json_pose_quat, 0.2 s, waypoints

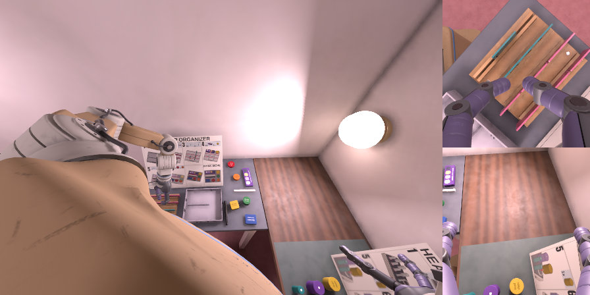R 388 -220 300, 63 44 -64, 57 -82 0, 126, tips 0 -74 146, 0 74 147. L 88 456 104, -40 1 -91, 3 100 0, 12, tips 0 15 146, 0 -14 146. Base. Head 42 48. Camera 71 54 792, 49 45 -74, 67 -74 0
{"right": {"position": [0.388, -0.220, 0.300], "rotation": [0.128, -0.864, -0.273, -0.403], "gripper": 0.126, "thumb": [0.000, -0.074, 0.146], "index": [0.000, 0.074, 0.147]}, "left": {"position": [0.088, 0.456, 0.104], "rotation": [0.207, -0.015, -0.978, -0.003], "gripper": 0.012, "thumb": [0.000, 0.015, 0.146], "index": [0.000, -0.014, 0.146]}, "base": [0.000, 0.000, 0.000], "head": [0.739, 0.838]}

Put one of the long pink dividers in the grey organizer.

{"left": {"position": [0.092, 0.469, 0.097], "rotation": [0.182, -0.097, -0.978, -0.019], "gripper": 0.013, "index": [0.000, -0.015, 0.147]}}
